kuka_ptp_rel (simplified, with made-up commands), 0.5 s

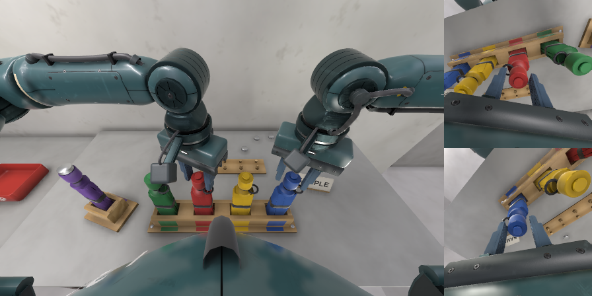R joints 111 48 -96 133 -73 88 112, 307 -151 207, 0 0 -100, 47 88 0, 42. L joints 100 26 -84 124 103 -93 -109, 306 49 208, 0 0 -100, 46 89 0, 42. Torso joints 347. Base. Head 0 45. Camera 111 0 498, 71 0 -71, 0 -100 0

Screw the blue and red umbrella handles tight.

R: PTP_REL {A1 -4.81, A2 0.41, A3 5.17, A4 -0.09, A5 -1.27, A6 3.17, A7 -62.19}
L: PTP_REL {A1 4.79, A2 -0.06, A3 -4.72, A4 -0.56, A5 2.43, A6 4.33, A7 61.45}
